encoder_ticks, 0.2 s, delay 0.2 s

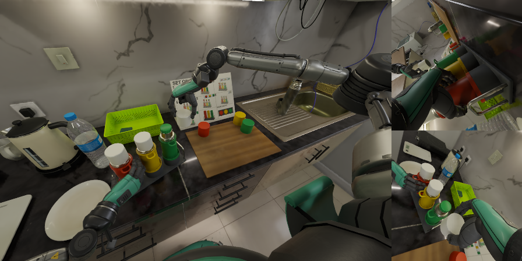R joints 107 60 -99 107 103 -55 -7, 486 -151 267, -1 0 -100, 61 79 -1, 51, tips 15 14 124, 23 79 126, 6 79 125, -10 43 56, -22 41 51. L joints 60 60 -109 127 -55 -50 31, 433 98 106, 98 13 -17, -13 99 1, 61, tips 15 -8 124, 21 -84 126, 4 -85 125, -13 -85 122, -28 -84 109. Torso joints 346. Base. Head -23 40. Camera 94 -33 550, 68 -30 -67, -39 -92 1
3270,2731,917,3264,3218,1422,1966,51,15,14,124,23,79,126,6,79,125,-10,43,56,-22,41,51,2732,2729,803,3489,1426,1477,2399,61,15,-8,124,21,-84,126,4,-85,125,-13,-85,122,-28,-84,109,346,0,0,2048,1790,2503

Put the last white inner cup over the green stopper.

3282,2606,917,3218,3215,1438,2021,36,15,25,123,23,72,125,6,74,124,-10,43,56,-21,41,52,2732,2728,803,3489,1425,1477,2401,46,16,-38,119,21,-69,124,4,-77,124,-12,-80,121,-28,-83,109,346,0,0,2048,1789,2503
